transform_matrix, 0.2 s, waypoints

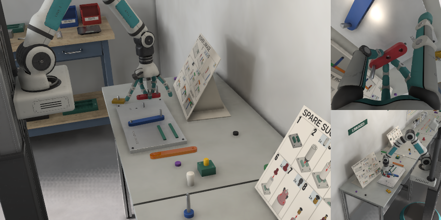R 494 150 88, 0 -1 -100, 13 99 -1, 26, tips 0 -22 146, 99 -32 140, 12 17 146, -12 17 145, -89 -29 144. Base. Camera 157 -1525 803, 21 88 -42, 96 -26 -7
matrix: -0.992 0.129 0.000 0.494 0.129 0.992 -0.006 0.150 -0.001 -0.006 -1.000 0.088; gripper: 0.026; thumb: 0.000 -0.022 0.146; index: 0.099 -0.032 0.140; middle: 0.012 0.017 0.146; ring: -0.012 0.017 0.145; little: -0.089 -0.029 0.144
base: 0.000 0.000 0.000

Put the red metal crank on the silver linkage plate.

matrix: -0.999 0.052 -0.001 0.481 0.052 0.999 0.002 0.181 0.001 0.002 -1.000 0.077; gripper: 0.011; thumb: 0.000 -0.010 0.140; index: 0.099 -0.033 0.141; middle: 0.010 0.007 0.142; ring: -0.009 0.008 0.141; little: -0.089 -0.030 0.144
